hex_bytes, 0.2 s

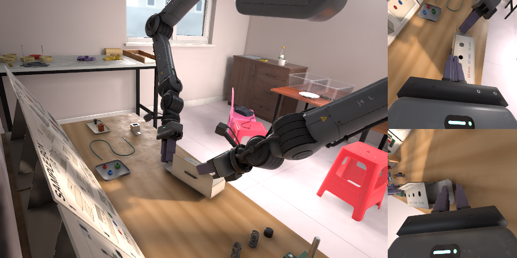R -51 456 753, 2 72 -69, -61 56 56, 20. L 60 391 603, -59 61 53, 68 2 73, 1. Base. Camera 1285, 4 41 91, 100 -9 0

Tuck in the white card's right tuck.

7E87A982A800800800CA6800800800800800800FFF800800800
